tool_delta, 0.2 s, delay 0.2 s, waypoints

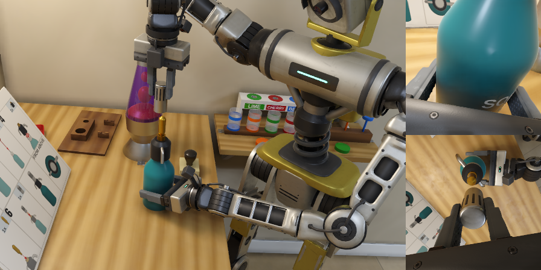R -55 380 801, 2 100 6, 95 0 -30, 30. L -59 676 826, -84 23 49, 51 0 86, 81. Base. Camera 728, 6 52 85, 99 -11 0

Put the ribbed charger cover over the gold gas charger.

R510500509500500500490 L500500500500500500489 B500500500
